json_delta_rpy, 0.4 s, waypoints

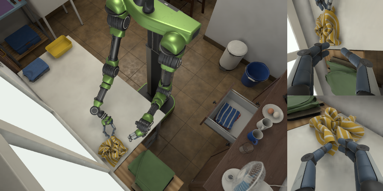R 620 117 283, 49 74 -46, 85 -52 7, 14, tips 0 -16 146, 12 15 147, -12 15 147. L 527 289 372, 62 -25 -74, -69 28 -67, 28, tips 0 23 145, 12 -22 147, -12 -22 147. Base. Camera 672 601 1827, -29 -31 -91, -69 73 -3

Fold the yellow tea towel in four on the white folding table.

{"right": {"position": {"x": 5.3, "y": 14.3, "z": -2.0}, "thumb": {"thumb_x": 0.0, "thumb_y": 0.4, "thumb_z": -0.4}, "index": {"index_x": 0.0, "index_y": -0.1, "index_z": 0.0}, "middle": {"middle_x": 0.0, "middle_y": 0.5, "middle_z": -0.8}}, "left": {"position": {"x": 0.0, "y": -0.1, "z": 0.0}, "thumb": {"thumb_x": 0.0, "thumb_y": 0.3, "thumb_z": -0.1}, "index": {"index_x": 0.0, "index_y": 0.1, "index_z": -0.5}, "middle": {"middle_x": 0.0, "middle_y": 0.6, "middle_z": -0.5}}}
